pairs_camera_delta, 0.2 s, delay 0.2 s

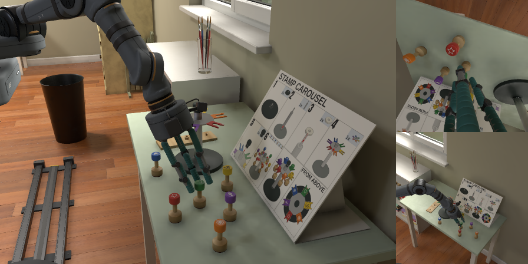R 0 119 933, 39 88 26, -87 26 43, 40. Camera 570, -1 -91 -42

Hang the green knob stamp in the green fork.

position x=+0 y=+0 z=+0 rotation rx=+0.0 ry=+0.1 rz=-0.1 grip=-20
